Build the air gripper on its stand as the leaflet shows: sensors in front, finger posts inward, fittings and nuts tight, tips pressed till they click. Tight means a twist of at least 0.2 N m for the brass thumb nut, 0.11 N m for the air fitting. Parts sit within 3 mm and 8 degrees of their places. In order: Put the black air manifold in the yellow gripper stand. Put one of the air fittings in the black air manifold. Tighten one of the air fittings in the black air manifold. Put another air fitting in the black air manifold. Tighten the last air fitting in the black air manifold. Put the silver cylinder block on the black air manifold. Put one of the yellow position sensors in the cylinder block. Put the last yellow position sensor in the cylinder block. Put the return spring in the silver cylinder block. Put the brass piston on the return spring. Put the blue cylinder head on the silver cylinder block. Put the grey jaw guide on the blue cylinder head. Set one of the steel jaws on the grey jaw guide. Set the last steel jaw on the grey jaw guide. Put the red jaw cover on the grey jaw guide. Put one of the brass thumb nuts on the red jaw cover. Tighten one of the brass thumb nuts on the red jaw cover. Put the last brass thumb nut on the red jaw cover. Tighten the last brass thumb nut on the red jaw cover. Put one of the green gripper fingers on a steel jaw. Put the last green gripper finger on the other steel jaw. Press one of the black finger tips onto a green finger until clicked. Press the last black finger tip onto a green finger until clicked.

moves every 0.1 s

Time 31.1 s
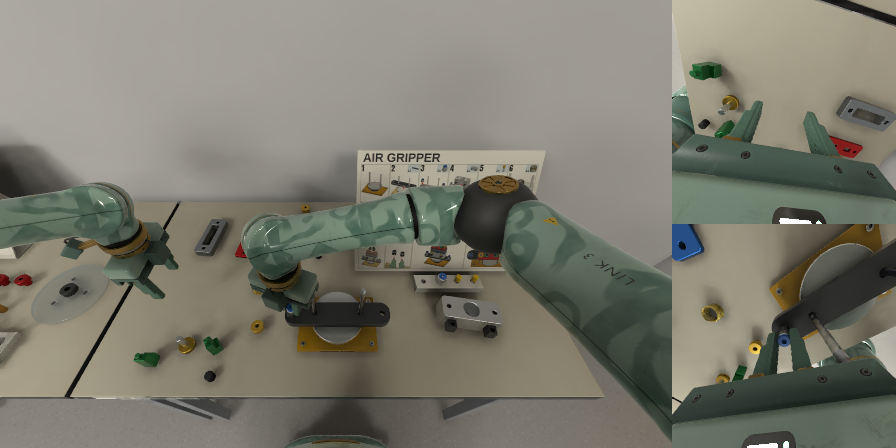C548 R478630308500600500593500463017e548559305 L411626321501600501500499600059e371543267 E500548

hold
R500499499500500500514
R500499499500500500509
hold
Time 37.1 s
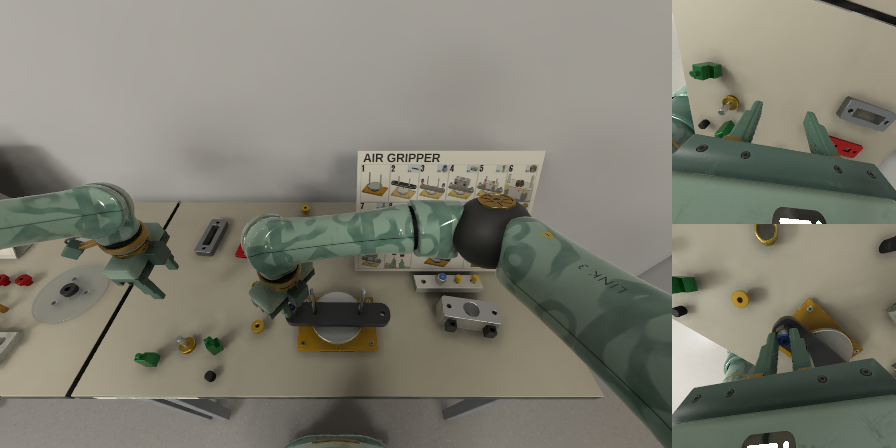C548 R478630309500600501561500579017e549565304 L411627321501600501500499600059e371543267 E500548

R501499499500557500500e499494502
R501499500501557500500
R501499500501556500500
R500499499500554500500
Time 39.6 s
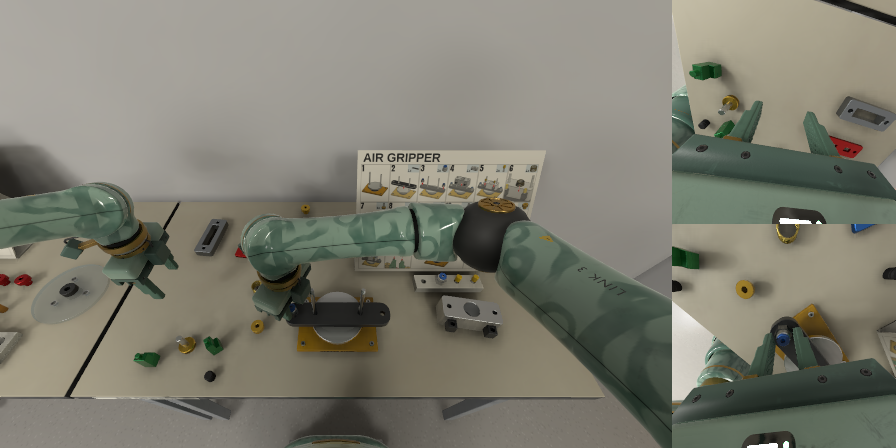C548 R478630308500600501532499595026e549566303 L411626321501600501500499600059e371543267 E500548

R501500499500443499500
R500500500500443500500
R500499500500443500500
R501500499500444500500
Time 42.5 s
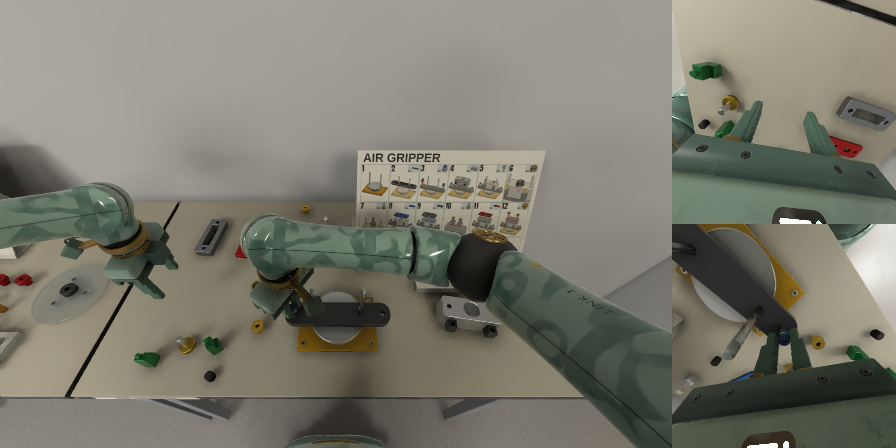C548 R478630308500600500437500422017e549576299 L411627321501600501500499600059e371543267 E500548

R500499500500557500500e500496502
R500499500500556500500
R500500500501556500500
R500499500501556500500
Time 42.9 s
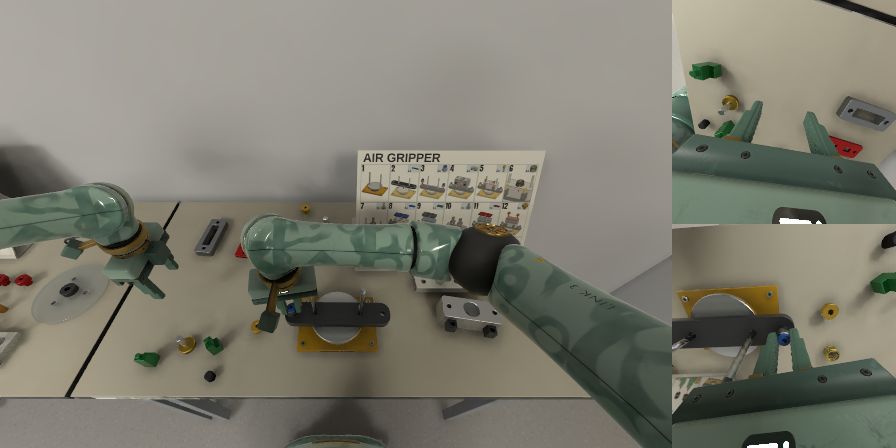C548 R478630308500600500400500494017e549574300 L411627321501600501500499600059e371543267 E500548

R501499500500557500500
R501499500500556500500
R500500499500557500500
R500499499500557500500e499494502
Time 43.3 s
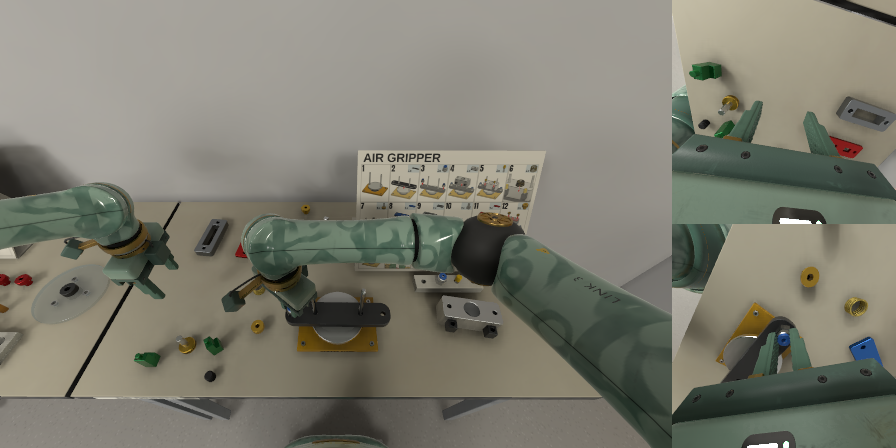C548 R478630308499600500422499562017e550570301 L411627321501600501500499600059e371543267 E500548

R501499500500556500500
R501499500501556500500
R501500500501557499500
R501499500500557500500
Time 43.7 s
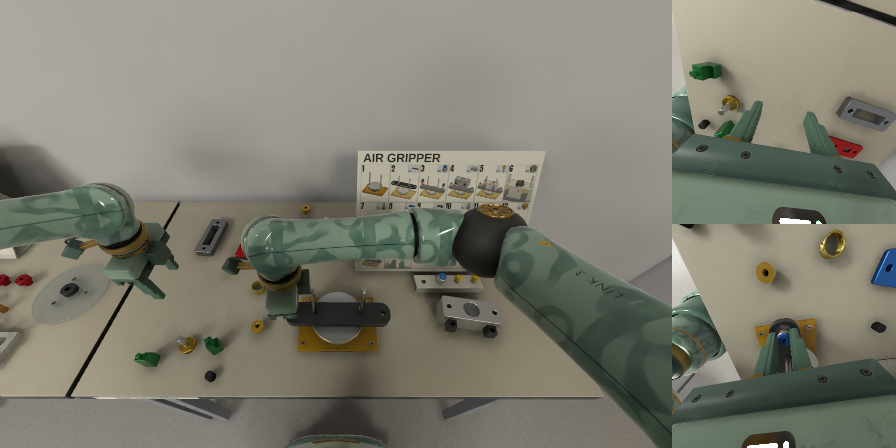C548 R478630308500600501503499600017e549567303 L411627321501600501500499600059e371543267 E500548

R501499500500557500500
R501499500500557500500e499494502
R501499500501557500500
R500499499501556500500
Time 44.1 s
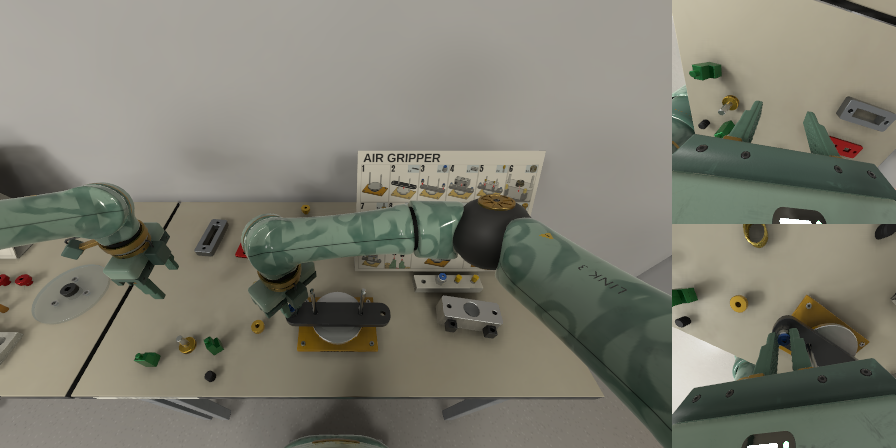C548 R478630308500600501576500565017e549564304 L411627321501600501500499600059e371543267 E500548

R500499500501557500500
R500499500500557500500
R500499500500554500500
R500499499501542500500
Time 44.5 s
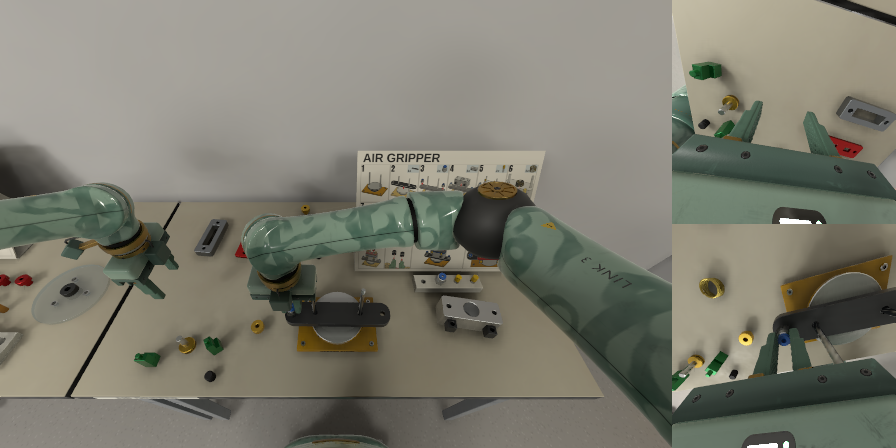C548 R478630309500600500599500488017e548560305 L411627321501600501500499600059e371543267 E500548

R500499499501528500500
R500499499500515500500
hold
hold
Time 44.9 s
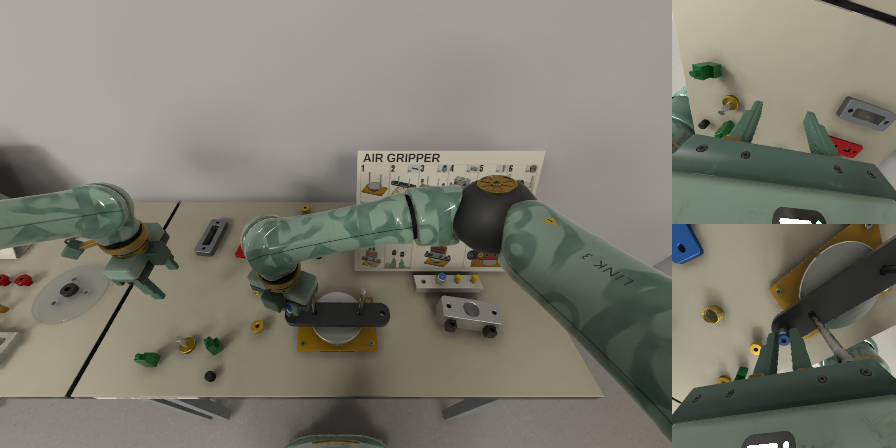C548 R478630308500600501593500462017e547559305 L411627321501600501500499600059e371543267 E500548

R501499500500500500515
R501499500500500500509
hold
hold
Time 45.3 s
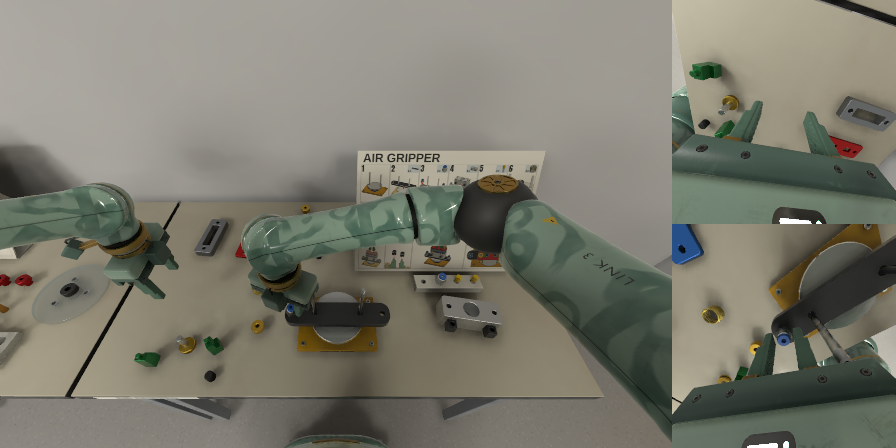C548 R478630309500600501593500462026e548559305 L411627321501600501500499600059e371543267 E500548

R500500499500498500500
R500500499500491500500
R499500500500480500500
R499500500500464500500
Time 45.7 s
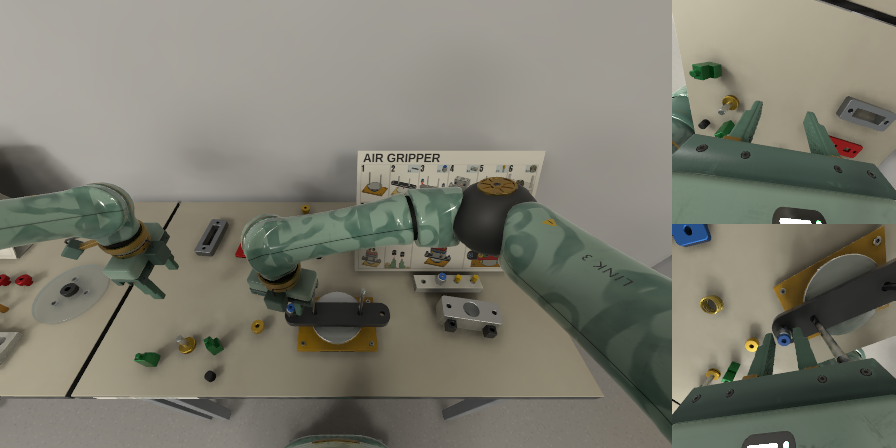C548 R478630309500600501597500476026e548559305 L411627321501600501500499600059e371543267 E500548

R500500499500451500500e502511498
R501500499500445499500
R500499500500444499500
R500499500500443500500
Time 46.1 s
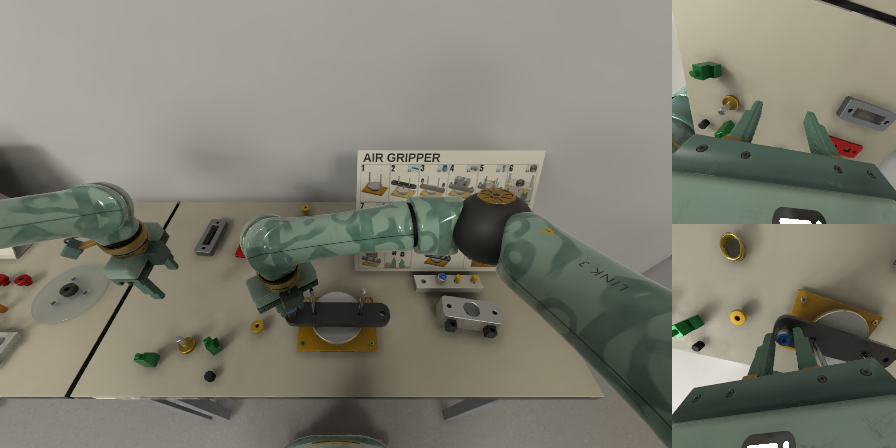C548 R477630309500600501581499558026e548563304 L411626321501600501500499600059e371543267 E500548

R500500499500444500500
R500500499500444500500
R500500499500443499500
R500499500500444499500e501510496
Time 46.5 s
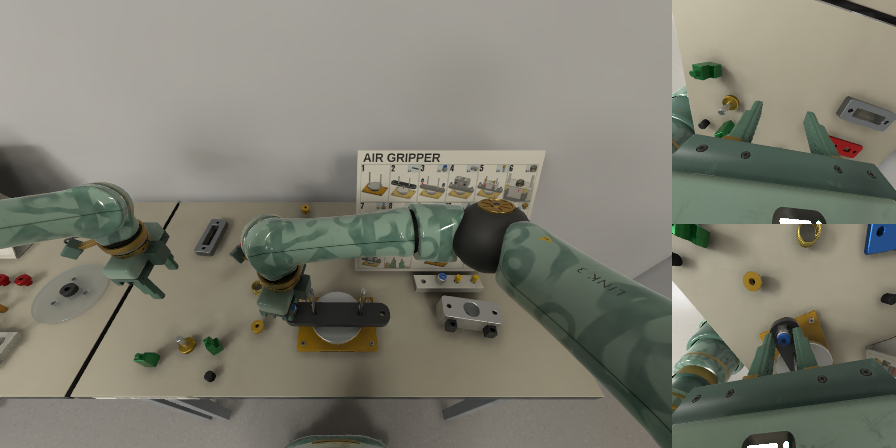C548 R478630308499600501522499598026e549566303 L411626321501600501500499600059e371543267 E500548

R500500499499444499500
R501500499499444500500
R501500499500443500500
R500499500500443500500
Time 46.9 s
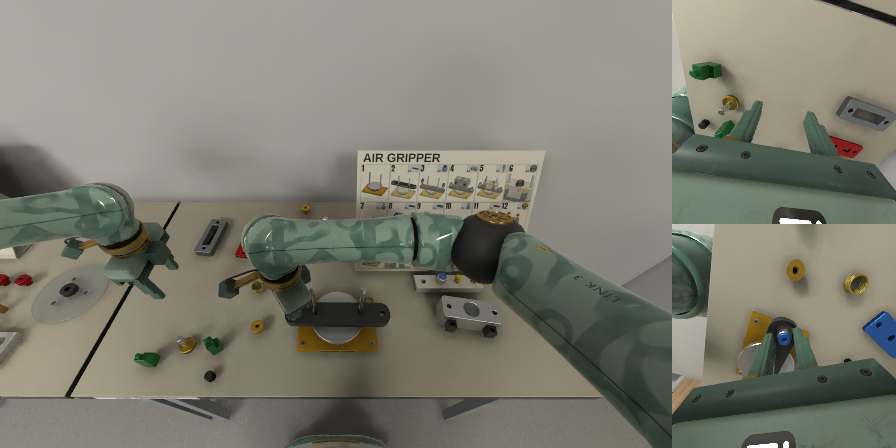C548 R478630308500600500435500576026e549570302 L411627321501600501500499600059e371543267 E500548

R500499500500443500500
R500499499500444500500
R501499499500444500500
R500500499500444500500
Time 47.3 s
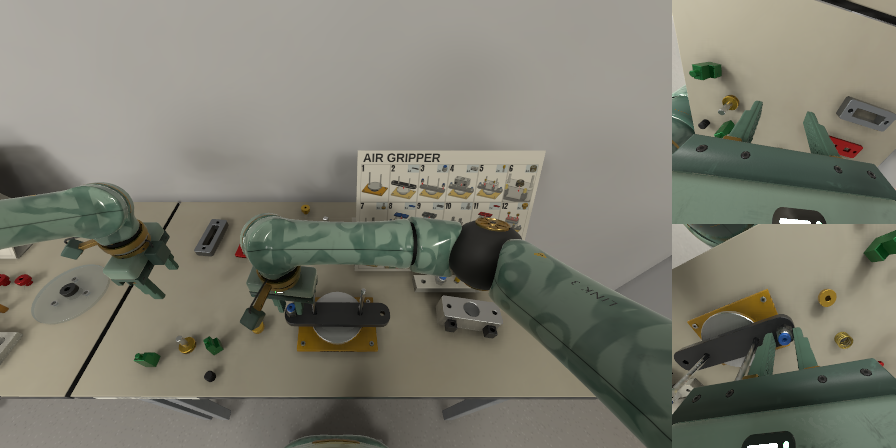C548 R478630308500600500400500503026e549572301 L411627321501600501500499600059e371543267 E500548

R500500500500443500500e500510495
R500499500500443500500
R500499499500444500500
R500500499500444500500
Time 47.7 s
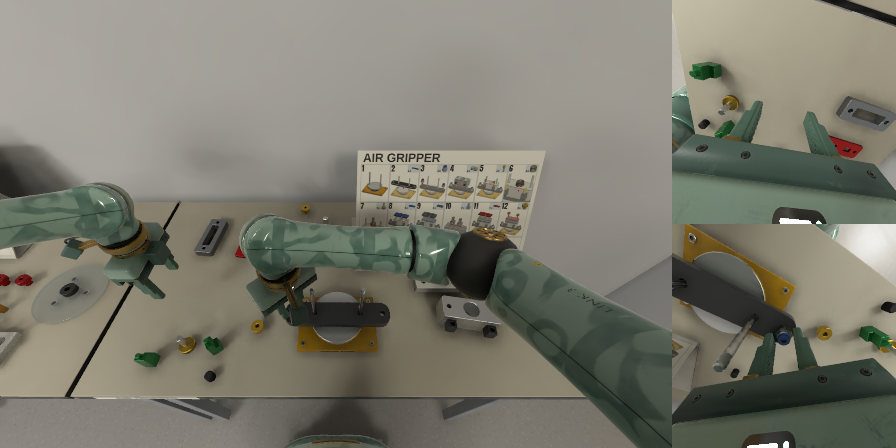C548 R478630308500600500423500436026e549576299 L411627321501600501500499600059e371543267 E500548

R501500500500446500500
R500500500500457500500
R500499500500471500500
R500499499500485500500
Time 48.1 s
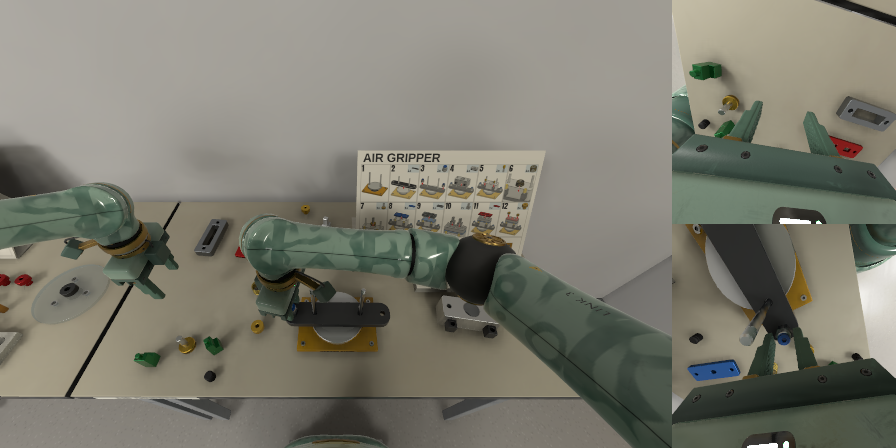C548 R478630308501600500479501402026e549577298 L411627321501600501500499600059e371543267 E500548

hold
hold
R501500500500501500474
hold
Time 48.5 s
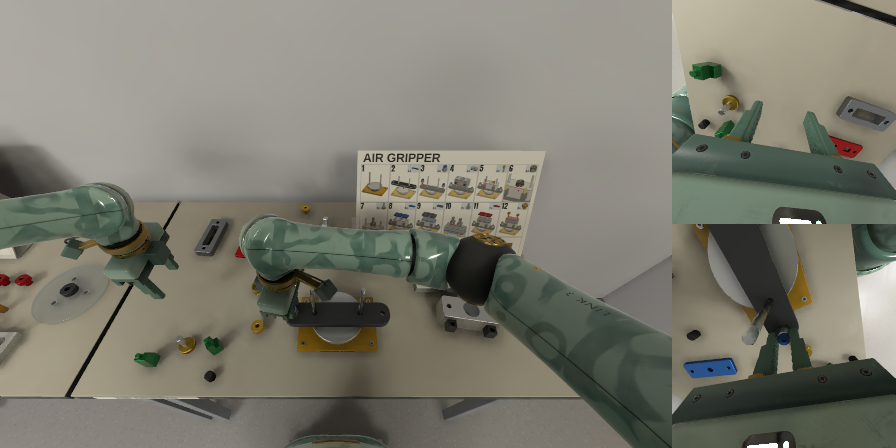C548 R478630308500600500481500402017e549577298 L411627321501600501500499600059e371543267 E500548

hold
R500500500500500500500
R500500500500501500500
R500500500500507500500
R500500500500515500500
R500500500500531500500
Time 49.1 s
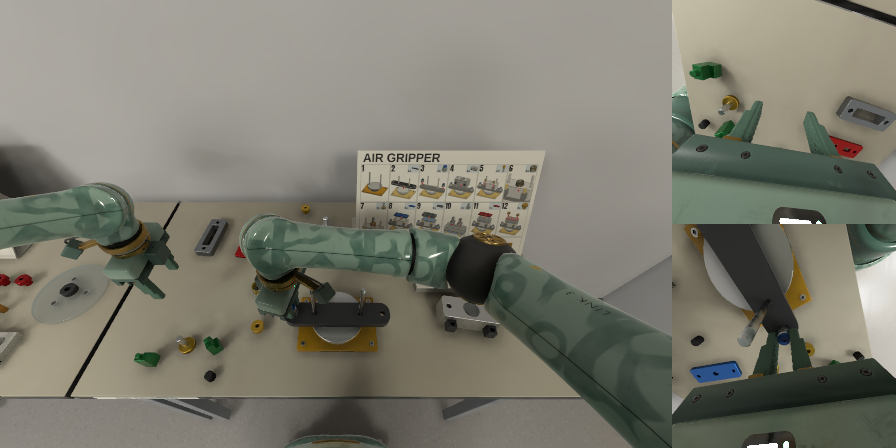C548 R478630308501600500470500405017e549577298 L411627321501600501500499600059e371543267 E500548

R500500500500546500500e501498501
R500500500500554500500
R500500500501555500500
R500500500501556500500
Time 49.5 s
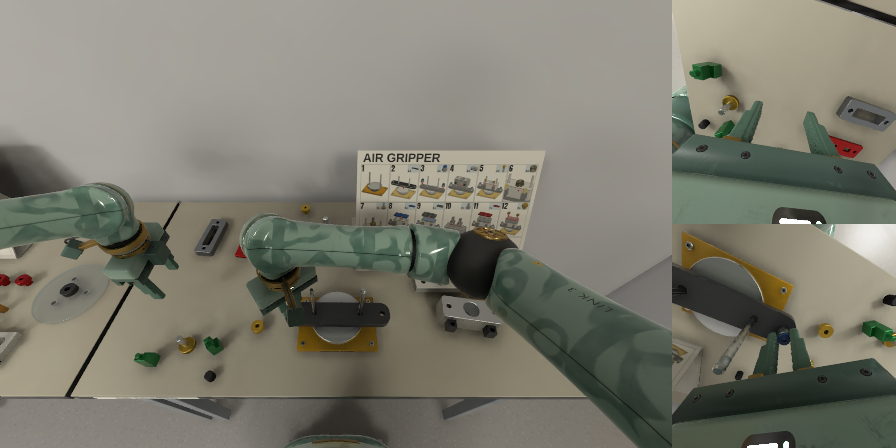C548 R478630308500600500414500449017e549575299 L411627321501600501500499600059e371543267 E500548

R500500500501556500500
R501500500500555500500
R501500500500555500500
R500500500500555500500e500496502
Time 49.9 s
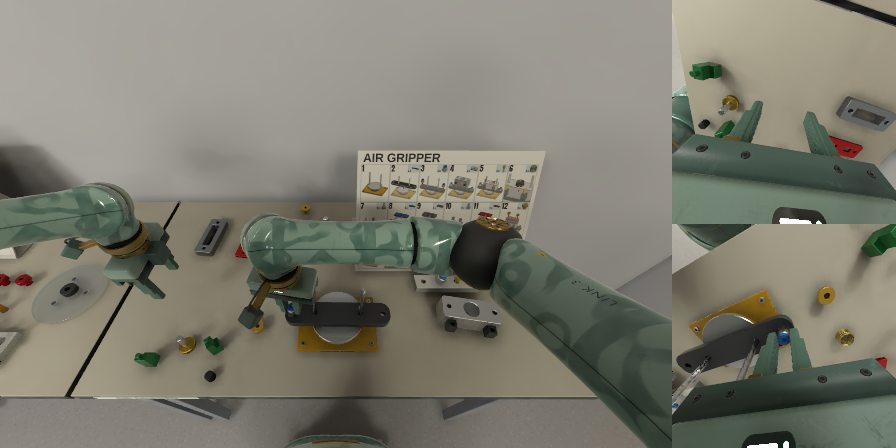C548 R478630308500600500402500517017e549572301 L411627321501600501500499600059e371543267 E500548

R500500499501555500500
R500500499501555500500
R500500500500555500500
R500500500500555501500
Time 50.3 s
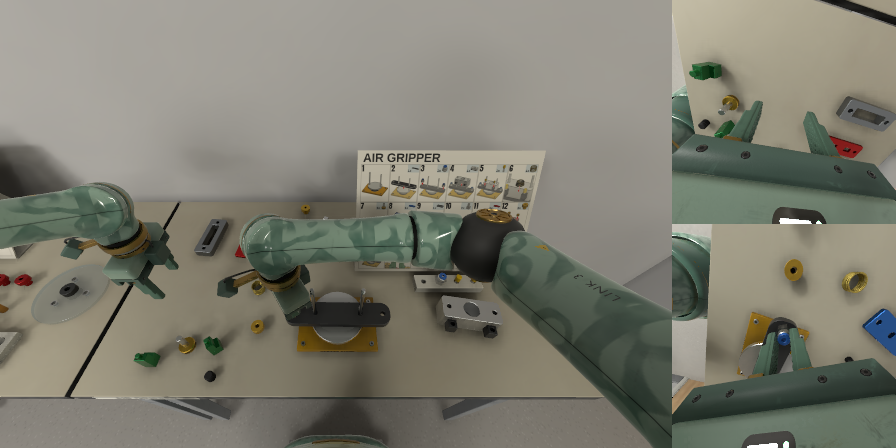C548 R478630308500600500454500589017e549569302 L411627321501600501500499600059e371543267 E500548

R500500500501555501500
R501500500501555500500
R501500500500555500500e499495502
R501500500500555500500
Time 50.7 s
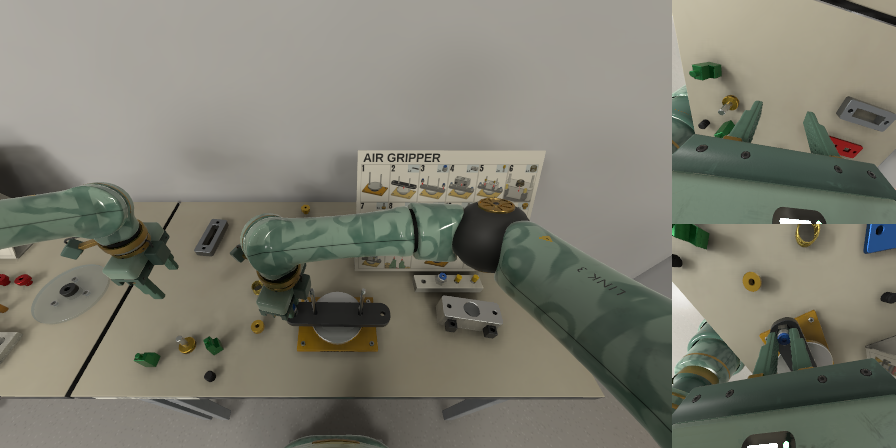C548 R478630308500600501523499597017e549566303 L411627321501600501500499600059e371543267 E500548

R501500499501555500500
R500500499501555500500
R500500499500554500500
R500500499500547500500
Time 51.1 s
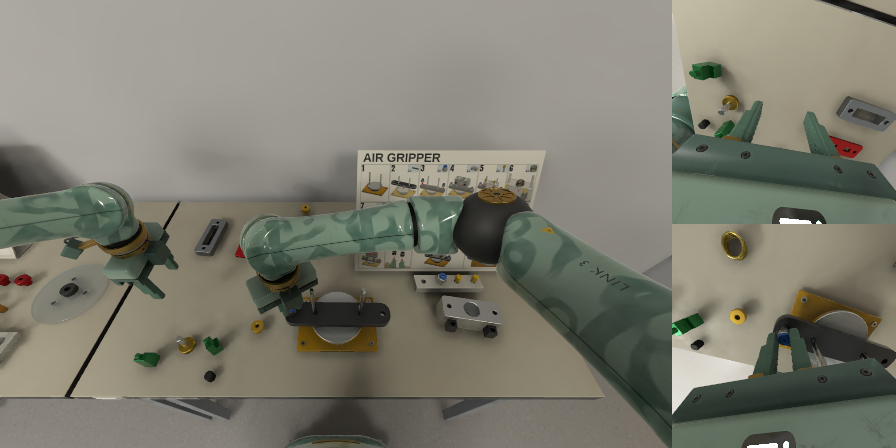C548 R478630308500600501590499543018e548562304 L411626321501600501500499600059e371543267 E500548

R500500500500540500500
R500500500500534500500
R500500500500530500500e500498500
R500500499501526500500
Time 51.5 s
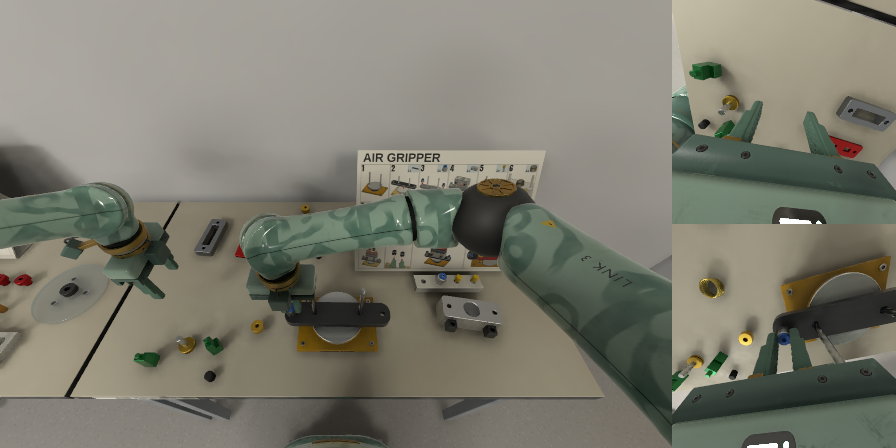C548 R478630309501600501600499498018e547560305 L411626321501600501500499600059e371542267 E500548

R500499499501523501500
R500499499500519501500
R500499500500515500500
R501499500500509500500
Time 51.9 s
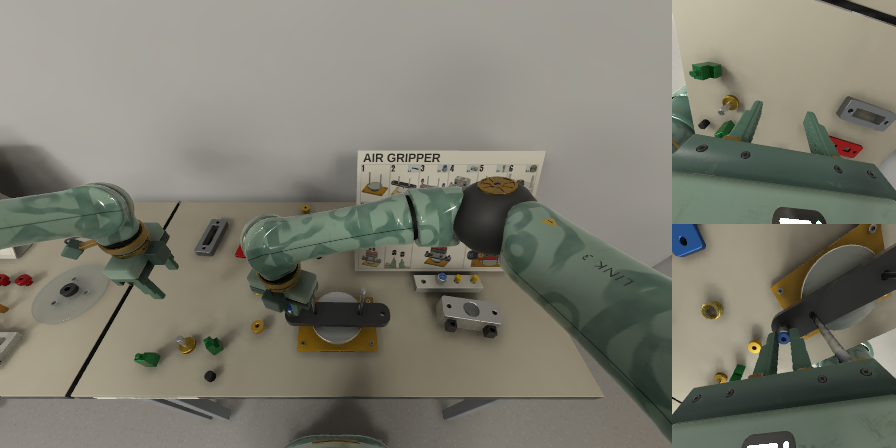C548 R477630308500600501594500467017e548559305 L411627321501600501500499600059e371543267 E500548

hold
hold
R501500500500500499514
R501500500500500499511
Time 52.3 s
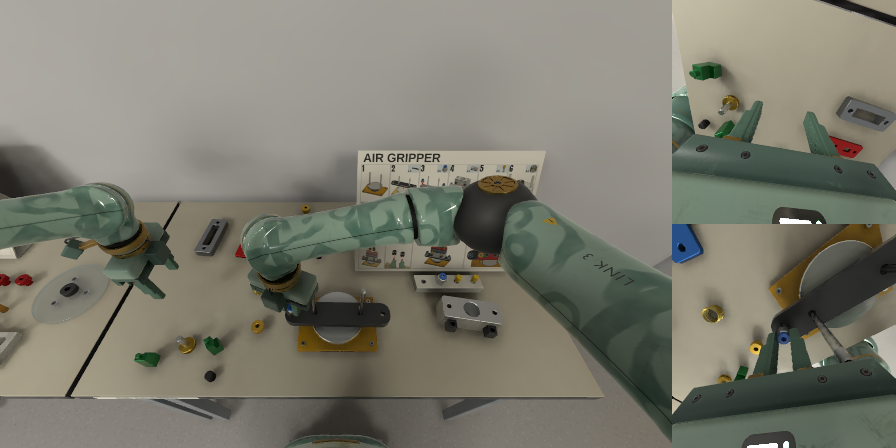C548 R478630308500600501593500462017e548559305 L411627321501600501500499600059e371543267 E500548

R500499500
hold
R500498500
R500493499
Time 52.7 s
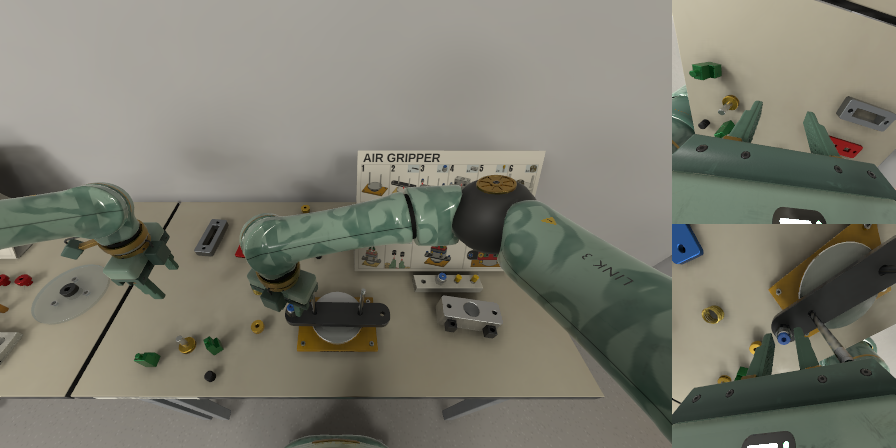C548 R478630309501600501593500462028e547558305 L411627321501600501500499600059e371543267 E500548

R499486500501500501500
R497481504500497501500
R497480510500492500500
R502489519500479499500
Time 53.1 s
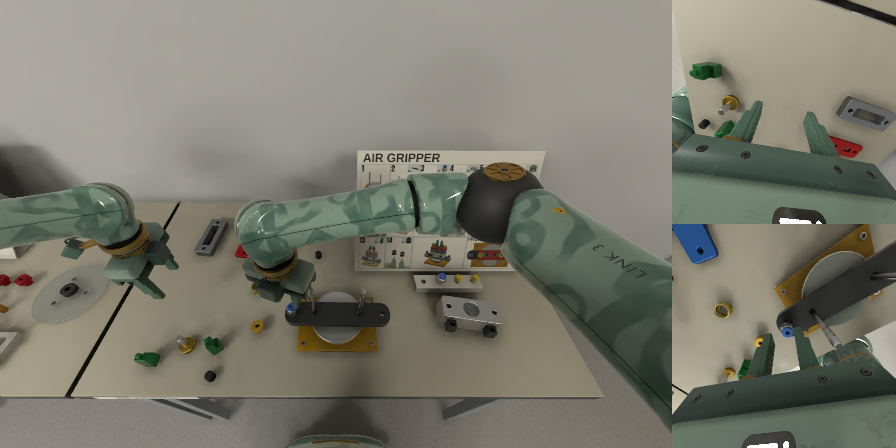C548 R477623311500600501595500467028e547554306 L411627321501600501500499600059e371543267 E500548

R508499526500466500506
R518505528500458500500
R526507524500456500500
R534506521500454500500
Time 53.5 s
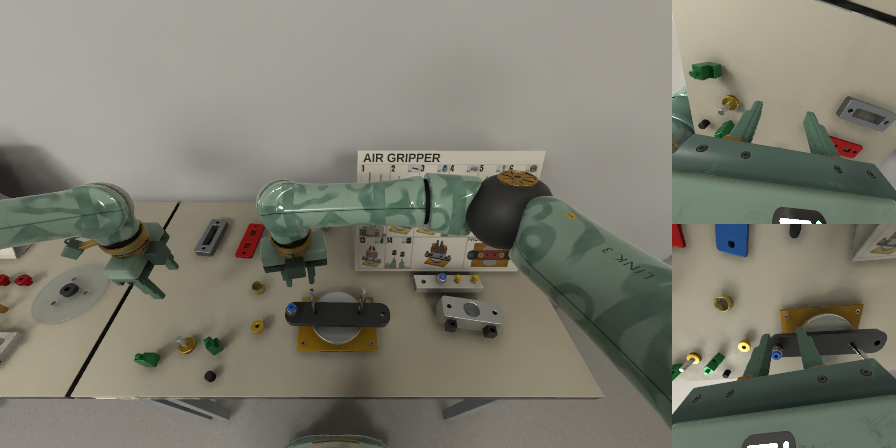C548 R483624321500600501597500523034e553558306 L411627321501600501500499600059e371543267 E500548

R540505518500454500500
R547504515500454499500e541512496
R553502513500454499500e546511493
R558501511500455500500
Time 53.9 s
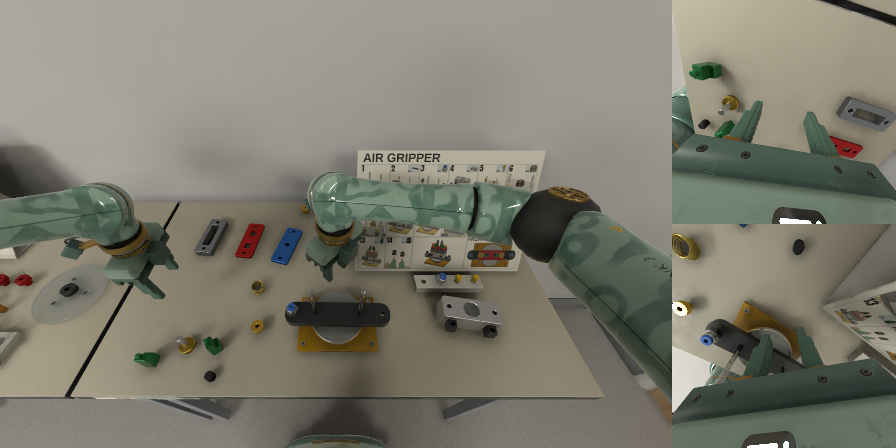C548 R503625328499600501561500579034e571563304 L411627321501600501500499600059e371543267 E500548

R560500509500457500500
R562499507500460499500
R563499505500463499500
R563499503500466499500
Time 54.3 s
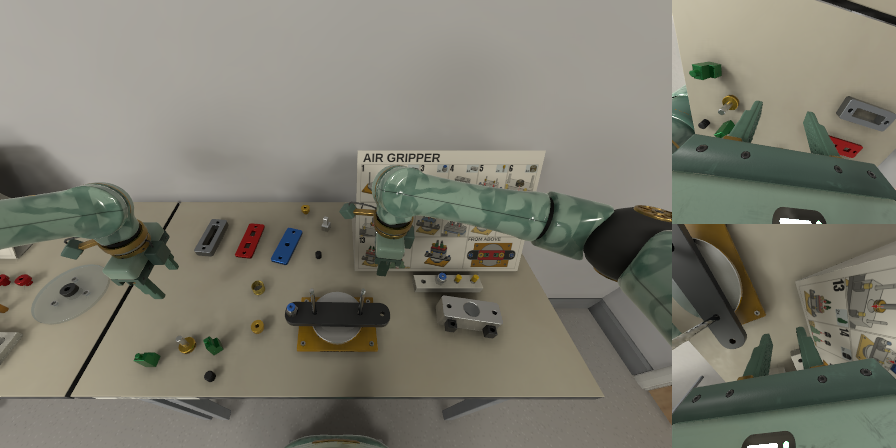C548 R526625332499600501513499599034e593565297 L411627321501600501500499600059e371543267 E500548

R563499502500470499500
R560501500500475499500
R556503499499479500500
R545507499499486500500
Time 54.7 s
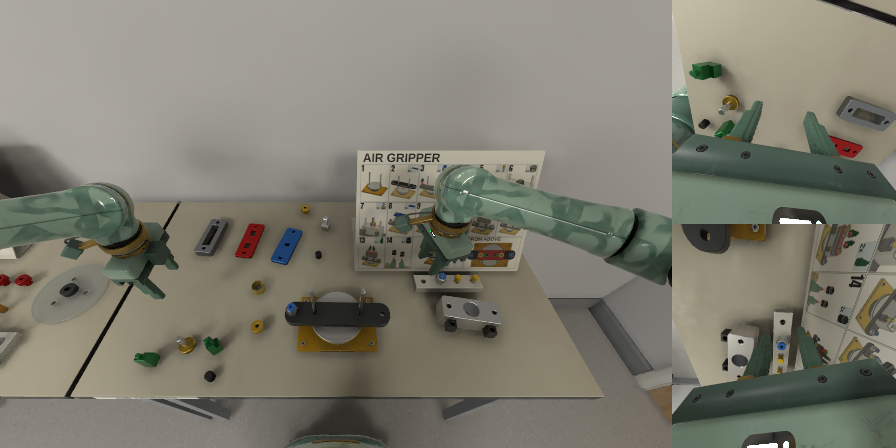C548 R555626332499600501468499595034e610564286 L411627321501600501500499600059e371543267 E500548

R532511499500492499500
R517512499
R506511499
R500506500500500500500
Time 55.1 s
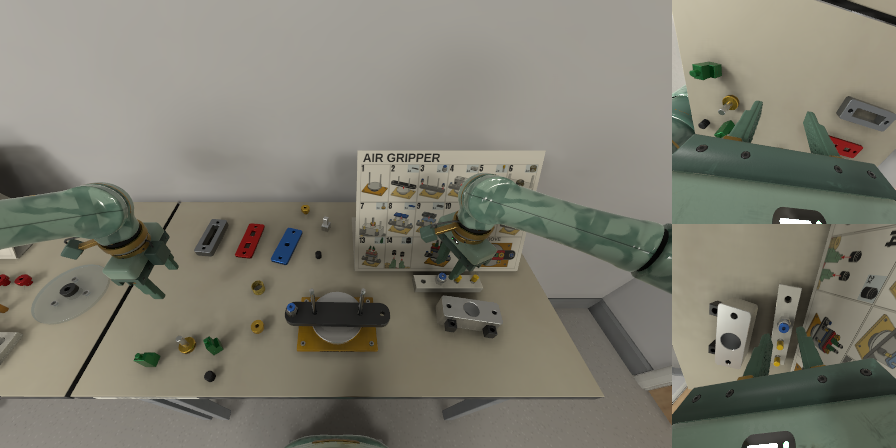C548 R564630332500600501462499592034e614565281 L411627321501600501500499600059e371543267 E500548

hold
hold
R500500499
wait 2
R500505500
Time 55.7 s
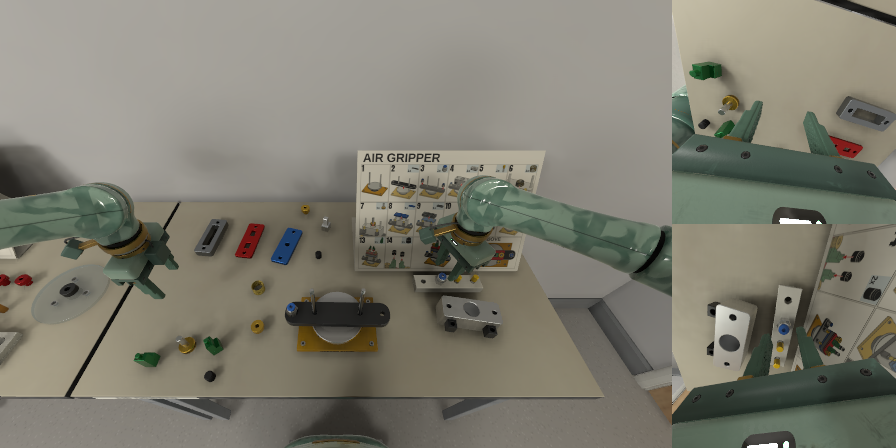C548 R564631332500600501462499592034e614566281 L411627321501600501500499600059e371543267 E500548

R500511500
R500516499
R500516499
R500513499
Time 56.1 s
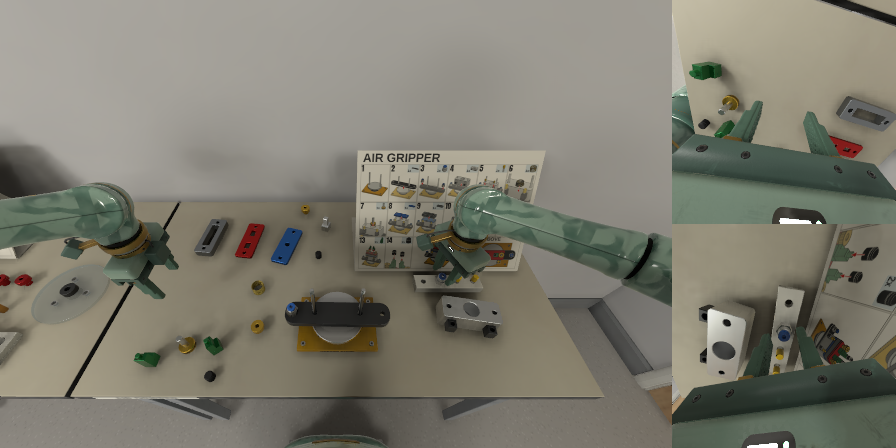C548 R564637332500600500462500592034e613569281 L411627321501600501500499600059e371543267 E500548

R500508500
R500504500
hold
hold
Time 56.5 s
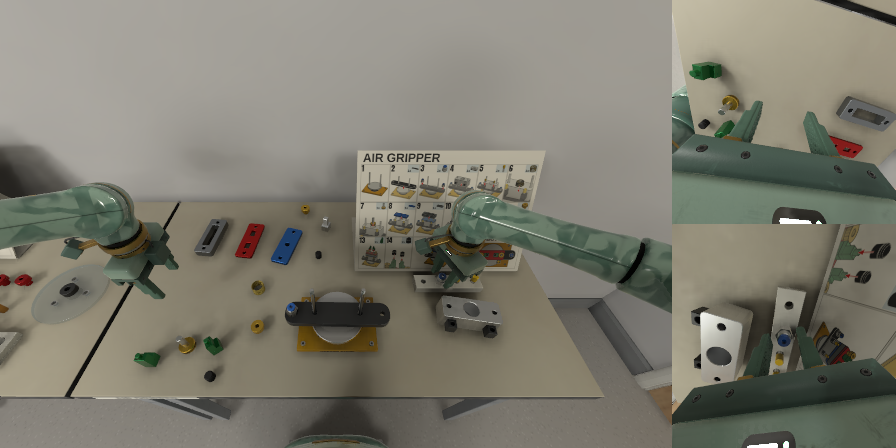C548 R564640332500600500462500592034e612570281 L411627321501600501500499600059e371543267 E500548

R500499500500500500466
hold
hold
hold
hold
